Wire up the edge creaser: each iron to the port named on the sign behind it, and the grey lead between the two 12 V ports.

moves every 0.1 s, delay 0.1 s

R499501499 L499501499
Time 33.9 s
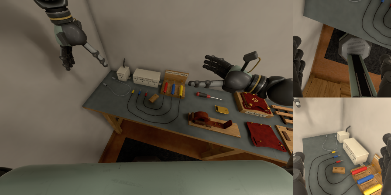C553 R554563336424520562561489578126t500425645i523574647m500574647r477574647e625607247 L433562346500600499600500503126t500576645i523426647m500426647r477426647e399487279

R499499499 L499499499
R500493499e502491502 L499494499e502492501
R500486498e501484501 L500487498e501485501
R500480498e501477501 L500481498e501479501
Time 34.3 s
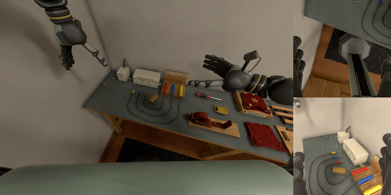C553 R554563336424520562561489578126t500425645i523574647m500574647r477574647e625608247 L433562346500600499600500503126t500576645i523426647m500426647r477426647e399487279

R499476498e503474503 L499476498e503476500
R499474499e505472505 L499473499e505475499
R499477499e504474504 L499477499e504477500
R500480499e502477502 L499481498e502479500
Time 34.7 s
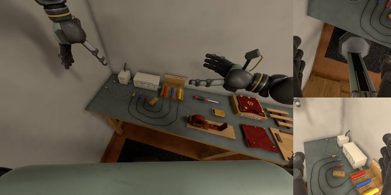C553 R554561336424520562561489578126t500425645i523574647m500574647r477574647e625607248 L434560346500600499600500503126t500576645i523426647m500426647r477426647e399487279

R499481499e501478502 L499481498e502479501
R499481498e501478502 L499481499e502479501
R499480498e501478502 L499481499e502479501
R499480499e502477502 L499480498e502478501
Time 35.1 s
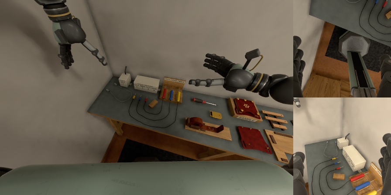C553 R554561336424520562561489578126t500425645i523574647m500574647r477574647e626607248 L433561346500600499600500503126t500576645i523426647m500426647r477426647e399487279

R499480499e502477502 L500480498e502479501
R500481498e501478502 L500481499e502479501
R500480498e501477502 L499481499e502478501
R499483499e500479500 L499484498e500479501
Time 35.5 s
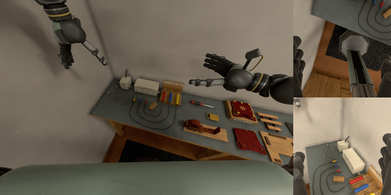C553 R554561336424520562561489578126t500425645i523574647m500574647r477574647e625606248 L434561346500600499600500503126t500576645i523426647m500426647r477426647e399486279

R499489499e498484498 L499489498e499484502
hold
hold
hold
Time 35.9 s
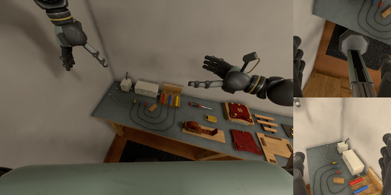C553 R554563336424520562561489578126t500425645i523574647m500574647r477574647e624607247 L433563346500600499600500503126t500576645i523426647m500426647r477426647e399487280

hold
hold
hold
L503499499501501500500
R499500498 L513495500501504500500
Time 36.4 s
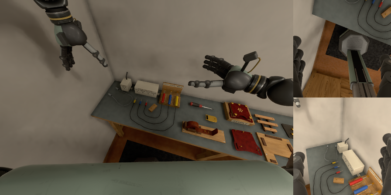C553 R554563336424520562561489578126t500425645i523574647m500574647r477574647e624607247 L433562346500600499600501503126t500576645i523426647m500426647r477426647e399487279

L527489502502507501500
L541485502503510502500
L555484499503514503500
L567484495503517503500e546484504
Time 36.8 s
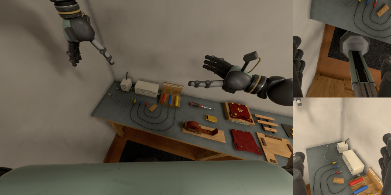C553 R554563336424520562561489578126t500425645i523574647m500574647r477574647e625607247 L444558348498600502600502493126t500576645i523426647m500426647r477426647e406484281

L573487489503519502500e550485502
L577491483502521502500
L575496477500521503500
L570501473499519503500
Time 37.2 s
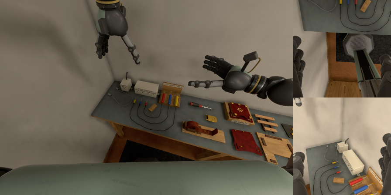C553 R554563336424520562561489578126t500425645i523574647m500574647r477574647e624607247 L475552344495600507594507466126t500576645i523426647m500426647r477426647e426478282

L562506471498517502500
R498500499 L551508472498515502500
L536507476498512501500
L522506482499508500500
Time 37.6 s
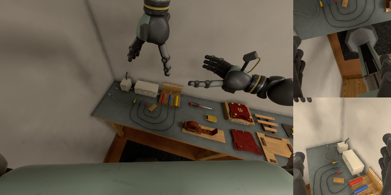C553 R553563336424520562561489578126t500425645i523574647m500574647r477574647e624607247 L502554333491599506581511443126t500576645i523426647m500426647r477426647e445477282

L509504491499503500500
hold
hold
hold
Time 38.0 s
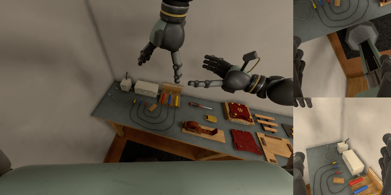C553 R553563336424520562561489578126t500425645i523574647m500574647r477574647e624607247 L509555329491599505577510437126t500576645i523426647m500426647r477426647e450477282

hold
hold
hold
L497501497
L497501496
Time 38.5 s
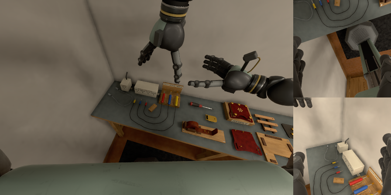C553 R553563336424520562561489578126t500425645i523574647m500574647r477574647e624607247 L509555329491599505577510437126t500576645i523426647m500426647r477426647e450477282

hold
hold
hold
B501501502
B505505512
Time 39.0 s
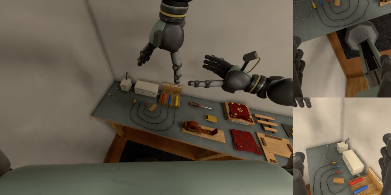C553 R553563336424520562561489578126t500425645i523574647m500574647r477574647e624607247 L509555328491599505577510437126t500576645i523426647m500426647r477426647e449477282

B511512526
B518520541
B524526554
B527531563
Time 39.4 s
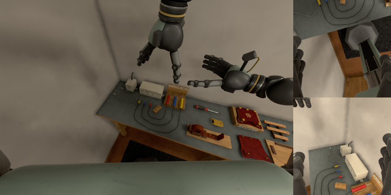C553 R552563336424519562561489578126t500425645i523574647m500574647r477574647e622607250 L508555329490599506577511437126t500576645i523426647m500426647r477426647e446477284

B530534570
B530535572
B529534570
B527532565
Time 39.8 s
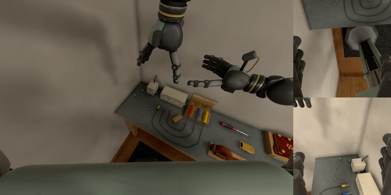C553 R553563336424520562561489578126t500425645i523574647m500574647r477574647e625607246 L508555328491599505577510437126t500576645i523426647m500426647r477426647e449477281

B523527556
B518521545
B513514532
B506506515
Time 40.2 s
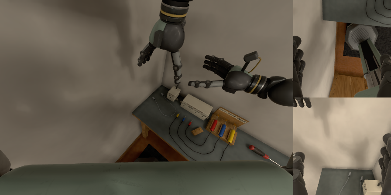C553 R554563335424520562561489578126t500425645i523574647m500574647r477574647e625607246 L509555328491599505577510437126t500576645i523426647m500426647r477426647e450477281

hold
hold
hold
hold
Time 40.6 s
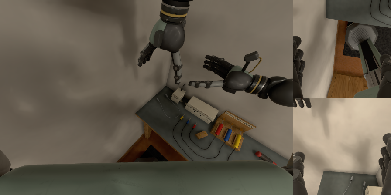C553 R554563335424520562561489578126t500425645i523574647m500574647r477574647e624607247 L509555328491599505577510437126t500576645i523426647m500426647r477426647e449477282

hold
hold
hold
hold
